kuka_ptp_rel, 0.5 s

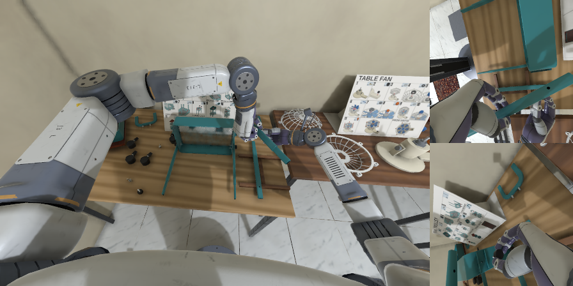R joints 27 36 -22 89 91 -57 75, 604 -144 157, 1 100 0, 71 -1 -71, 14, tips 16 32 124, 23 61 125, 6 61 125, -10 43 56, -22 42 51. L joints 94 13 -86 92 -82 79 19, 509 -111 255, 28 -72 -63, 41 -50 76, 16, tips 15 -29 124, 24 -60 126, 6 -61 126, -10 -43 56, -22 -42 51. Torso joints 628. Base. Head 5 49. Camera 127 6 616, 65 5 -76, 8 -100 0

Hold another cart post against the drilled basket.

R: PTP_REL {A1 -0.10, A2 -0.05, A3 -0.01, A4 -0.05, A5 -0.01, A6 0.08, A7 -0.14}
R: GRIP(0.4)
L: PTP_REL {A1 -5.38, A2 5.18, A3 -3.47, A4 6.93, A5 -9.28, A6 -5.91, A7 -15.73}
L: GRIP(1.6)
SET_torso({t1 1.3})
